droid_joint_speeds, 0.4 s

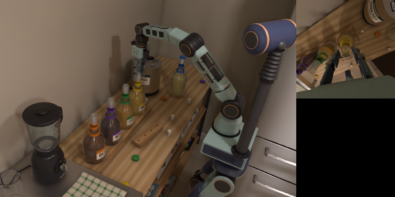R joints -5 42 -29 66 20 77 -11, 619 -111 302, 0 1 -100, -19 -98 -1, 47. Torso joints 404. Base. Camera -106 1317 1219, 34 -75 -56, -88 -47 9

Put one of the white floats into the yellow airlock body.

[0.01, -0.04, -0.01, -0.05, -0.02, 0.09, 0.02, 0.66, 0.000, 0.000, 0.000, 0.000]
